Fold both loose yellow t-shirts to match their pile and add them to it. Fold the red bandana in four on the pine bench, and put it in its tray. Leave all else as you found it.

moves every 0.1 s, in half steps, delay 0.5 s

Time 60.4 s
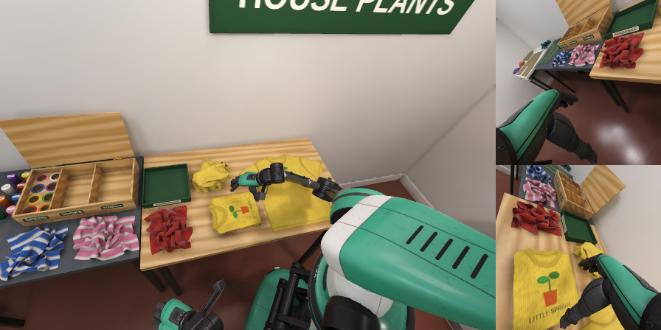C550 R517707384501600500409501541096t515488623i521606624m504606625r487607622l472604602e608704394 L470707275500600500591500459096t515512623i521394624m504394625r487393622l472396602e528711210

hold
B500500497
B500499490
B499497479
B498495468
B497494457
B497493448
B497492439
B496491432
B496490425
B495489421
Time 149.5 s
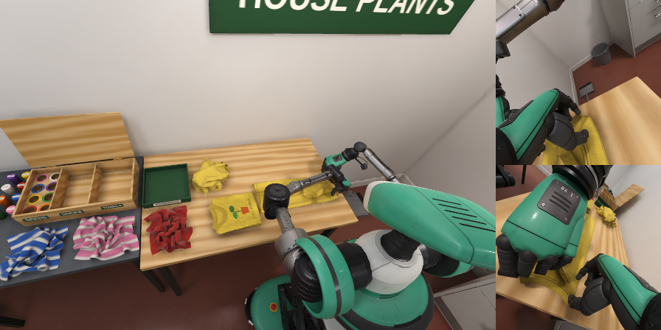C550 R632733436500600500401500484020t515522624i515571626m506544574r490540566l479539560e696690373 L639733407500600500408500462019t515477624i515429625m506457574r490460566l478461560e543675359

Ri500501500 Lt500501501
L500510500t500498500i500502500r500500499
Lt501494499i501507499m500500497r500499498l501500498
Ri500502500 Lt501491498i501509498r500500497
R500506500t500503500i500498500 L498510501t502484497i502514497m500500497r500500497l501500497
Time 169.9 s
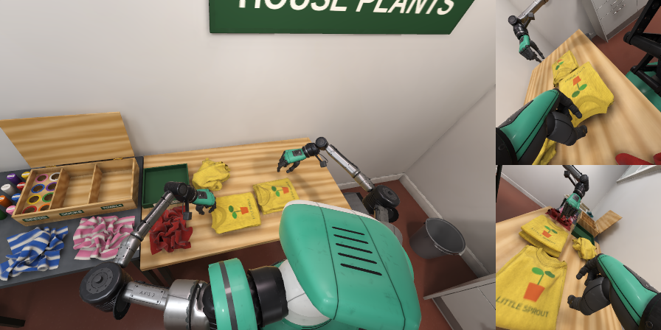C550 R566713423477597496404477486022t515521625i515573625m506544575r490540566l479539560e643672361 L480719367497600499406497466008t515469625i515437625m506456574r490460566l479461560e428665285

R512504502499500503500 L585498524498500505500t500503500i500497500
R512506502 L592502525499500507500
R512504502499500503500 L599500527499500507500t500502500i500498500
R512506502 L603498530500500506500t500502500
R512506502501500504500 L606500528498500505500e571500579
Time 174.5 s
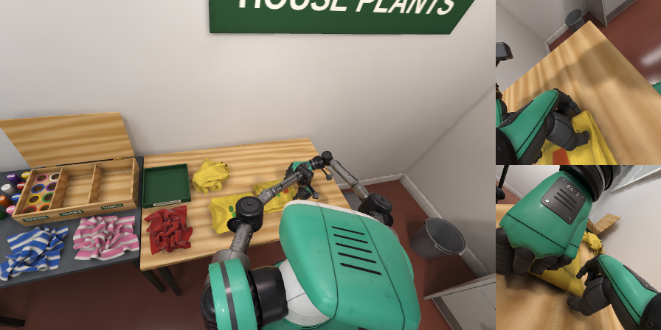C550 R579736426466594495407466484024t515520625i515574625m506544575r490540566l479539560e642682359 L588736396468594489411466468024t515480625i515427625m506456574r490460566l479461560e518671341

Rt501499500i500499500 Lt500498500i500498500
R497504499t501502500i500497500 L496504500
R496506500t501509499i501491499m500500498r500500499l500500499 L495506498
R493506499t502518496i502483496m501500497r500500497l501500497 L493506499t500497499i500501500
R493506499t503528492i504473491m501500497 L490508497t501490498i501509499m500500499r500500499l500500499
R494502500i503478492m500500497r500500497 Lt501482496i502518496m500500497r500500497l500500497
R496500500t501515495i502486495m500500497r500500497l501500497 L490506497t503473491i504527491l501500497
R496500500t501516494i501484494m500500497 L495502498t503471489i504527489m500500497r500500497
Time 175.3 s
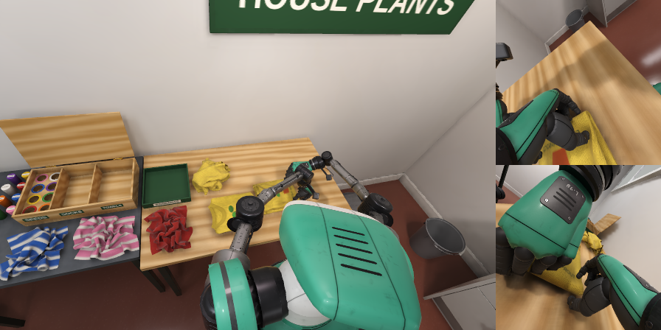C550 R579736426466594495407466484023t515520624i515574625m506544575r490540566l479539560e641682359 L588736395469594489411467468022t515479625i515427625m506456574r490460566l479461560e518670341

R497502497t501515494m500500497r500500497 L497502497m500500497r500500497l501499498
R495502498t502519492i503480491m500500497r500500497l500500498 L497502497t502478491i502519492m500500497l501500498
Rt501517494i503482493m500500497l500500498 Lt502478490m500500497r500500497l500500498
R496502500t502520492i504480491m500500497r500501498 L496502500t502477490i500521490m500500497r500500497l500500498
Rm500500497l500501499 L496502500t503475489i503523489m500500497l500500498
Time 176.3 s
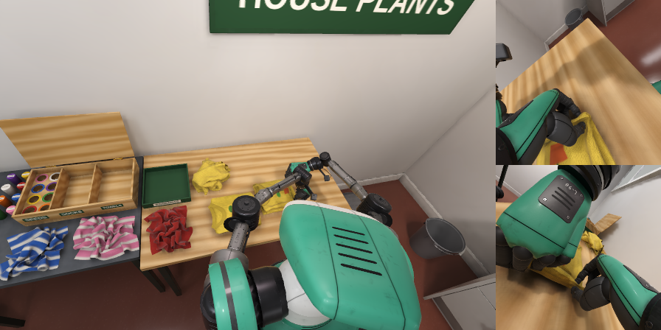C550 R577737425466594495407466484000t516539622i516556623m507544566r491540558l479539553e641682359 L585737395468594489411466468000t516462621i517444622m506456567r490460560l479461554e515671342

Rt502521491i504478490l500501499 Lt504476490i505522490r499498499
Rt503526488i505474487r500501499 L498502501t504473487i505526487
R498502501t503527487i505473486 Lt504472487
Li506527486
Rt503527487i505472486 L497504499
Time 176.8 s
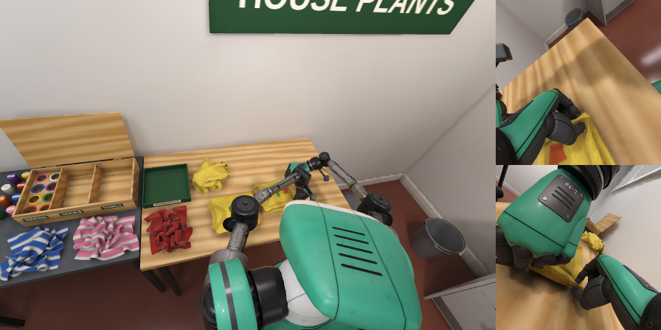C550 R576738425466594495407466484000t516539622i516556624m507545563r490542556l478541551e641682359 L585737394468594489411466468000t514462622i516444624m507455563r490459557l478459551e514671342

hold
Rt503528487 Lt505471486
Ri505472485
Rt503529486
hold
Rt503529486i505471485
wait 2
Rt503530485
Ri506471484
R500502500 L498500501
R497494499 L497494499
R496486500 L496486500
R496478500 L495476498
R495472498 L495470498
R495468498 L495468498
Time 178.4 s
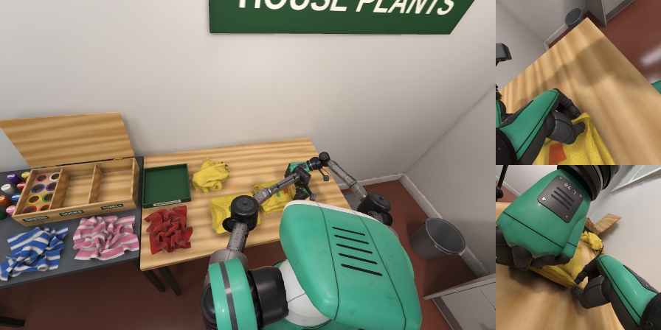C550 R576737425466594495407466484000t516538623i516556625m507545563r490543556l478542551e640682359 L585737394468594489411466468000t514461623i516444624m507455563r490458556l478458551e514671342

R493466499 L495468498
R495468498 L495470498
R495470498 L493470499
R495476498 L495474498
R496480500 L497480497
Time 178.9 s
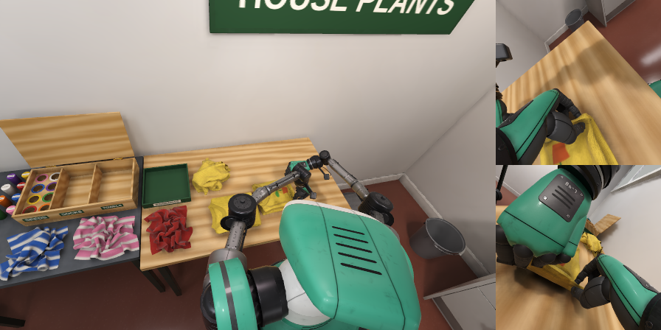C550 R575734425466594495407466484000t516539623i516556625m507545563r490543556l478542551e642680359 L584733394468594489411466468000t514461623i516444624m507455563r490458556l478458551e511670343

hold
L500496500
hold
hold
R493484499 L493484499
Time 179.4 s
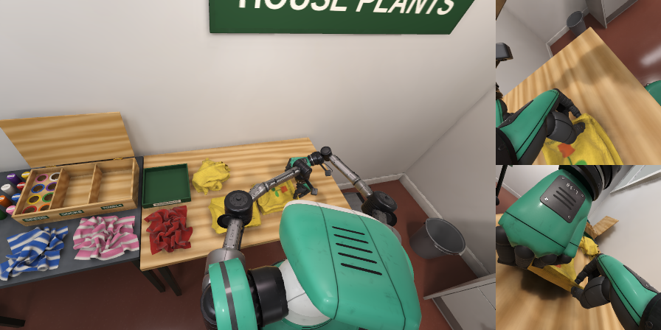C550 R574726425466594495407466484000t516539623i516556625m507545563r490543556l478542551e644678359 L582726394468594489411466468000t514461623i516444624m507455563r490458556l478458551e508667344

R488468496499498498500 L488470496501500497500
R483458494500498496500 L483460494502500495500
R483462494500500496500 L482462492
R483462494500500496500 L483462494500500496500e469482504
R483462494500500496500e502478506 L483462494500500496500e468480502
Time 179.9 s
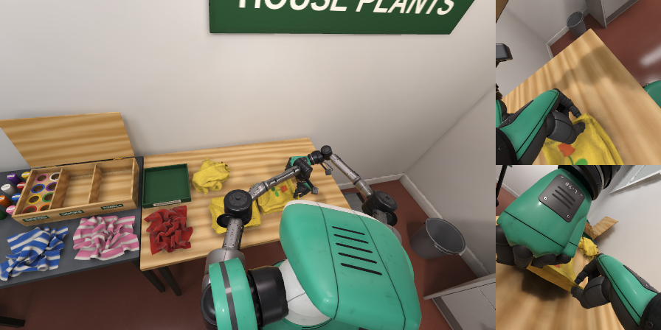C550 R574725425466594495407466484000t516539623i516556625m507545563r490543556l478542551e644678359 L582724394468594489411466468000t514461623i516444624m507455563r490458556l478458551e508666344

R481462495500500496500 L481460495500500496500i506527486e467474503
R478460494502500495500 L480460493500500496500e466468501
R478462494 L478462494e467472498
R478460494501500497500 L478462494501500497500e469478497
R477462492500500496500 L477462492500500496500i506528486
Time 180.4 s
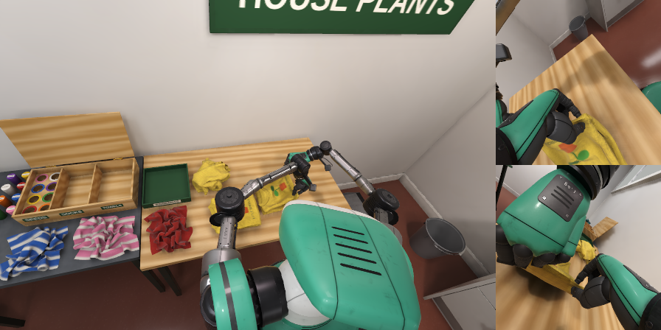C550 R570716424469595495406469484000t516539623i516556625m507545563r490543556l478542551e644675360 L578716393471595490410469468000t514461623i516444624m507455563r490458556l478458551e501663345

R475462493 L477462492500500496500
R475462493500500496500 L475462493500500496500
R475462493500500496500 L475462493501500497500t505470486i506528485
R475460493502500495500 L475460493502500495500
R473460492502500495500 L475458491502500495500
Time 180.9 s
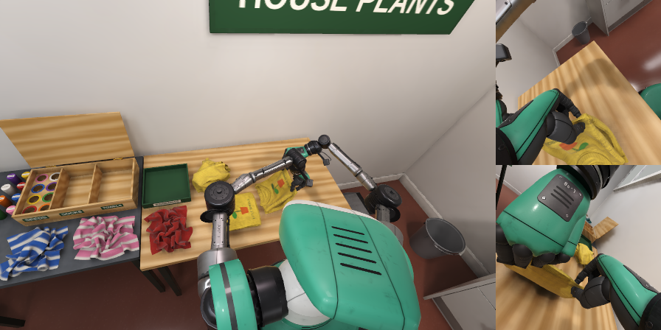C550 R565707422473596496405472484000t516538623i516556625m507545563r490543556l478542551e644670361 L573707392474596491409472468000t514461623i516444624m507455562r490458556l478458551e492657345

R472456490500500496500 L473458492502500495500t505469485
R472456490500500494500 L472456490502500495500i506529485
R472454490501500493500e483472511 L470454489501500493500
R470454489501500493500 L470454489501500493500
R468454489501500493500 L470454489501500493500i506529484
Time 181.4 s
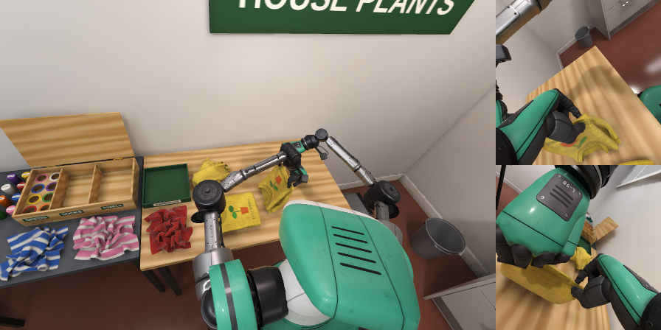C550 R559697421477597496404477484000t516538623i516555625m507545563r490543556l478542551e642667364 L567697390478597492408477467000t514462623i516445624m507455562r490458556l478458551e484654344

R467460487501500493500 L469460487
R467462487502500495500 L466462486502502495500
R464466486502500495500 L464468486502502495500
R464472484500500494500 L462472485501500493500
R461478483500500494500 L461478483500500494500t505469485
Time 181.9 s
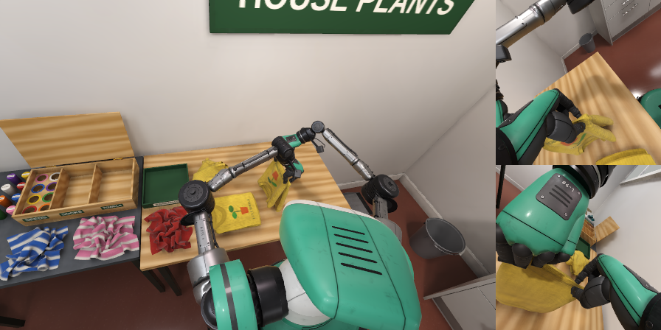C550 R552686418482598497403482483000t516538623i516555624m507545563r490543556l478542551e637661367 L560686388484598494407483467000t514462623i516445625m507455562r490458556l478458551e475651341

R459482484500500496500 L458484482500500496500
R456486481e477486507 L458488480
R452488478502500499500e475486508 L452488478i506530484
R449488475e474490506 L449490475500500500500
R444490473e467490509 L446490472
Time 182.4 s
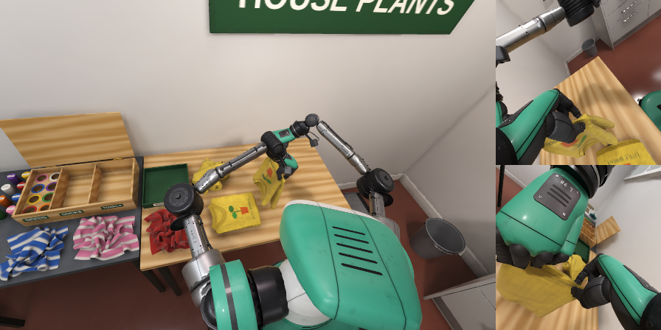C550 R544677415488599498402488483000t516538623i516555624m507545563r490543556l478542551e631656370 L552677385489599496406488467000t514461623i516444625m507455562r490458556l478458551e466650337

R442490469499500498500 L442490469499500498500
R442492467 L441492470499500498500t505468484
R440492468 L440492468
R440494468502500499500 L442494467500500500500
R442494467 L442494467
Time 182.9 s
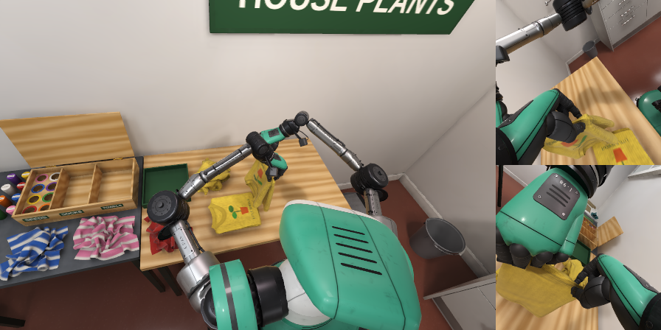C550 R532674411490600499402490483000t516538623i516555624m507545563r490543556l478542551e624653372 L540674380491600497406490467000t514461624i516444625m507455562r490458556l478458551e456652331

R442494467 L442496467499500498500
R443496471500500500500e460484501 L442496469
R446496472499500498500 L445498470
R448496473 L448496473500500500500
R451500474 L454498476
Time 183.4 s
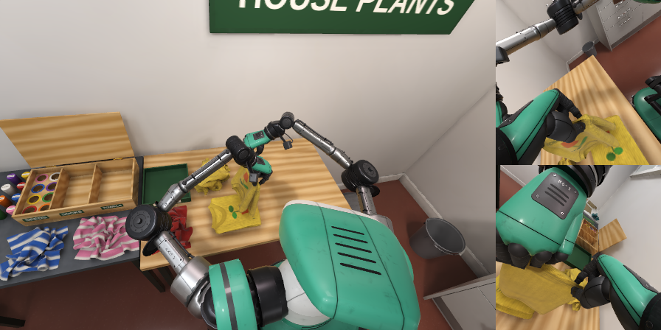C550 R517672403492600498402492483000t516538623i516555624m507545563r490543556l478542551e615651373 L525672372492600497406492467000t514461624i516444625m507455562r490458556l478458551e444654320

R454500477 L454500477e478496455
R457500479501500502500 L456502477
R457500479 L456500477499500503500
R457502479 L457502479
R458504480501500502500 L458502480
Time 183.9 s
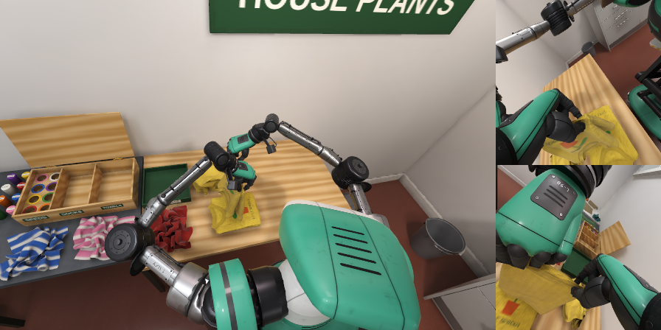C550 R503671396493600499402493483000t516538623i516555624m507545563r490543556l478542551e604648374 L511671365493600498406493466000t514461624i516444625m507455562r490458556l478458551e435656308

R459504480 L459504480
R459504480 L459506480499500503500
R460504481501500502500e473494492 L460506481
R463506483 L462506481
R463506483499500503500 L464506480
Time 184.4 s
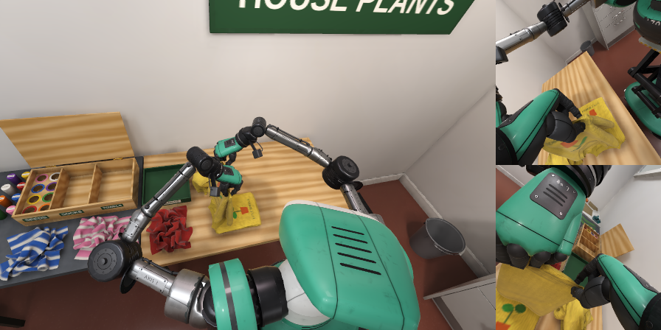C550 R491672390492600499402492483000t516538623i516555624m507545563r490543556l478542551e595648373 L499672359493600497406492466000t514461624i516444625m507455562r490458556l478458551e430655297

R463508483499500503500 L465508482499500503500
R465508484 L464510484
R469510487501500502500 L466510486
R479506491 L478506489
hold
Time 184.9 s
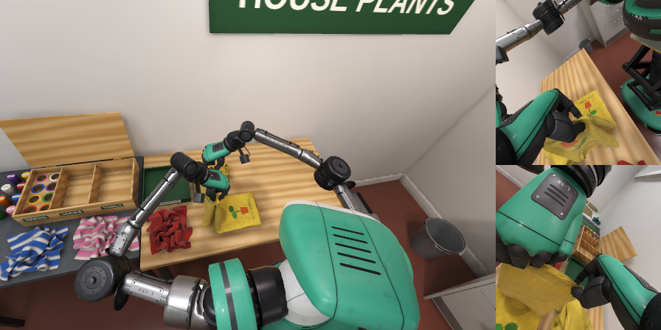C550 R481673386491600499402491483000t516538623i516555624m507545563r490543556l478542551e587647371 L489673355492600497406491466000t514461624i516444625m507455562r490458556l478458551e428656287

R502498499i506471484
L503498501
hold
hold
hold
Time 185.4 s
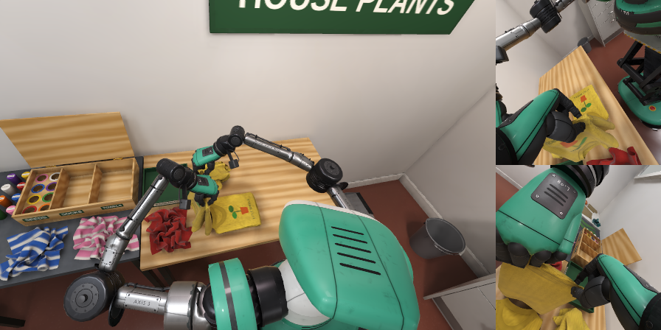C550 R473676382490599498402490483000t516538623i516555624m507545563r490543556l478542551e580648369 L481675351491600497406490466000t514461624i516444625m507455562r490458556l478458551e426655278

hold
hold
hold
hold
hold
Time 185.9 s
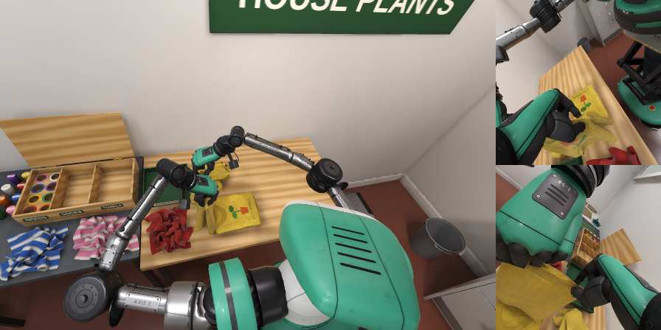C550 R473675382490599499402489483000t516538623i516555624m507545563r490543556l478542551e580648369 L481675351491600497406490466000t514461624i516444625m507455562r490458556l478458551e427655278

hold
hold
hold
hold
hold
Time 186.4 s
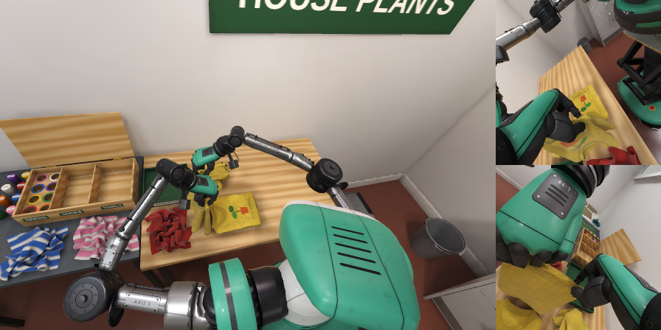C550 R473675382490599499402489483000t516538623i516555624m507545563r490543556l478542551e580648369 L481675351491600497406490466000t514461624i516444625m507455562r490458556l478458551e427655278

hold
hold
hold
hold
hold
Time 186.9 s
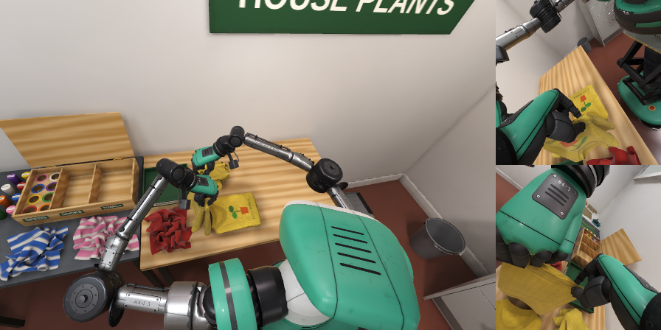C550 R473675382490599498402489483000t516538623i516555624m507545563r490543556l478542551e580648369 L481675351491600497406490466000t514461624i516444625m507455562r490458556l478458551e427655278

hold
hold
hold
R495508498 L495510498
R490520497 L490518496499500503500
